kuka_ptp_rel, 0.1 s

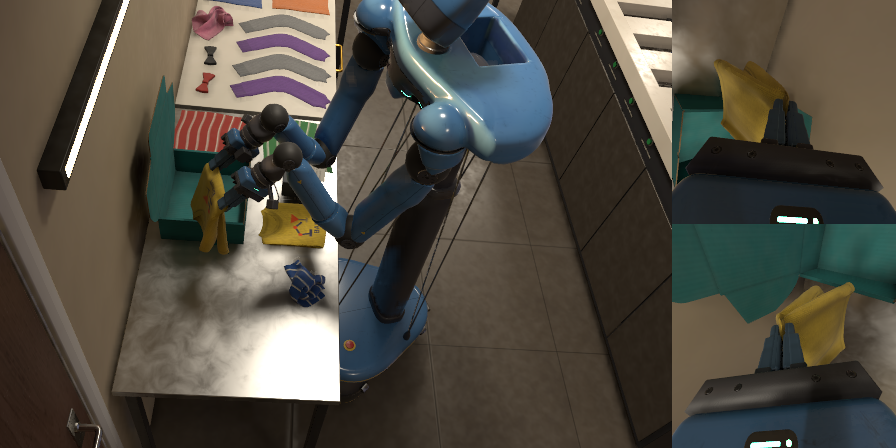R joints -24 17 131 -18 -104 -77, 549 -75 354, 72 0 -70, -70 0 -72, 7. L joints -26 17 131 -19 -104 -76, 550 67 355, 72 0 -69, 69 0 72, 7. Torso joints 733. Base. Camera 728 1102 1653, -27 -55 -79, -95 28 13

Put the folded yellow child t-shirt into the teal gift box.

R: PTP_REL {A1 -0.18, A2 0.03, A3 0.00, A4 -0.17, A5 -0.05, A6 0.04}
R: GRIP(4.2)
L: PTP_REL {A1 0.12, A2 -0.08, A3 0.15, A4 0.11, A5 -0.02, A6 -0.05}
L: GRIP(3.9)
SET_base({forward -2.8, left -9.9, turn_left -3.09})
